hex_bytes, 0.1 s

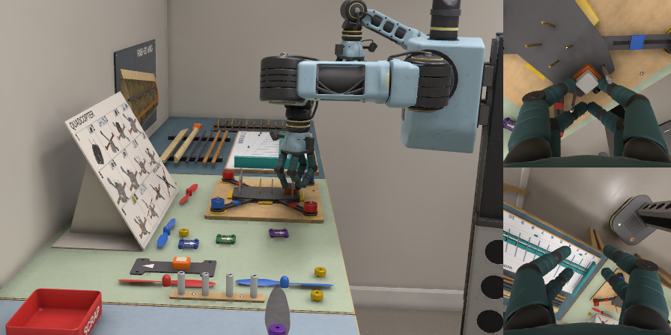R 299 255 1960, 0 100 0, 45 0 -89, 42, tips 19 -29 131, 19 29 131, -19 29 131, -19 -29 131. L 122 455 1575, 1 100 -3, 72 2 69, 26, tips 19 21 131, 19 -21 131, -19 -6 127, -19 7 127. Base. Camera 509, 1 26 97, 100 -2 0

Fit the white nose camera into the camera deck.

8008008008008008009FB8008008008008008008008008008008008007FF8007E7800800800B888008208028007DF8028007E4801800820802800800800
